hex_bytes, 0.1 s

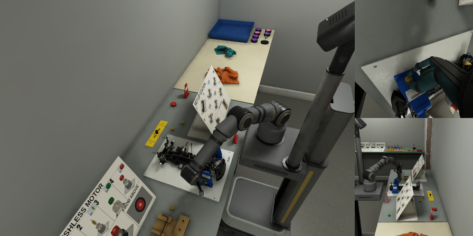R 71 1016 622, 74 59 31, -67 69 28, 0, tips 10 30 103, 22 48 105, 5 37 57. Base. Camera 1066, -4 68 73, 100 6 0

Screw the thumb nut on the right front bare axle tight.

8017F57FC5D87FA990FFF7FC7F480D7F680F813800800800800800800
